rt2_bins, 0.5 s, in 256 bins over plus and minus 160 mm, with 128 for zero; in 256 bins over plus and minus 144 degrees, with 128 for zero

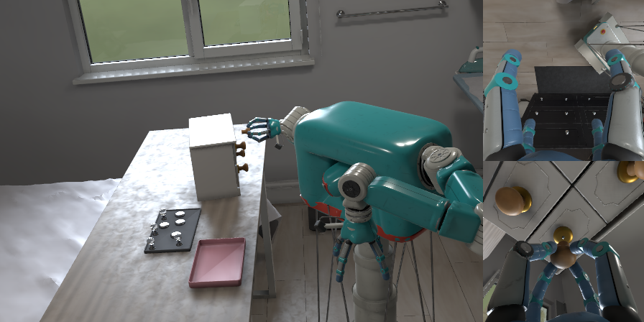R -148 -753 177, 82 -57 0, -3 -3 100, 28, tips 0 -21 123, 21 0 122, 0 20 122, -21 0 122. L 379 254 253, 0 1 -100, 0 -100 -1, 126, tips 0 73 123, 73 0 123, 0 -73 123, -73 0 123. Base. Camera 1277 1009 1065, -56 -72 -41, -76 65 -11

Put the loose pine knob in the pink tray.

0 155 137 169 130 132 132 229 128 129 127 128 128 128 128 128 128 128 128 128 128 128 128 128 128 128 0 128 128 128 128 128 128 128 128 128 128 128 128 128 128 128
